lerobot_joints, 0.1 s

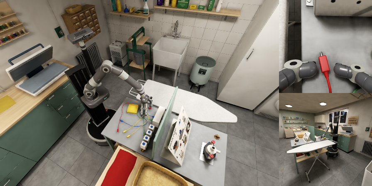R joints -49 36 -9 103 -54 27 155, 625 363 891, 56 0 -83, 17 -98 12, 26, tips 0 -26 158, 30 122 159, 0 24 160, -30 125 157. Torso joints 709. Base. Camera 1153 -302 2134, -47 46 -75, 73 68 -4
{"j1.pos": -48.7, "j2.pos": 35.7, "j3.pos": -9.1, "j4.pos": 102.7, "j5.pos": -54.2, "j6.pos": 26.9, "j7.pos": 154.7, "grip.pos": 17, "thumb_x.pos": 0.0, "thumb_y.pos": -25.7, "thumb_z.pos": 157.8, "index_x.pos": 30.3, "index_y.pos": 122.4, "index_z.pos": 159.1, "middle_x.pos": 0.0, "middle_y.pos": 23.8, "middle_z.pos": 159.9, "ring_x.pos": -30.3, "ring_y.pos": 124.5, "ring_z.pos": 157.0, "t1.pos": 708.9, "forward.pos": 0.0, "left.pos": 0.0, "turn_left.pos": 0.0}

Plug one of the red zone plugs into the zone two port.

{"j1.pos": -40.9, "j2.pos": 34.7, "j3.pos": -2.1, "j4.pos": 102.7, "j5.pos": -50.1, "j6.pos": 25.5, "j7.pos": 143.3, "grip.pos": 17, "thumb_x.pos": 0.0, "thumb_y.pos": -25.9, "thumb_z.pos": 157.7, "index_x.pos": 30.3, "index_y.pos": 126.2, "index_z.pos": 155.4, "middle_x.pos": 0.0, "middle_y.pos": 24.3, "middle_z.pos": 160.0, "ring_x.pos": -30.3, "ring_y.pos": 124.4, "ring_z.pos": 157.1, "t1.pos": 708.8, "forward.pos": 0.1, "left.pos": 0.0, "turn_left.pos": 0.0}
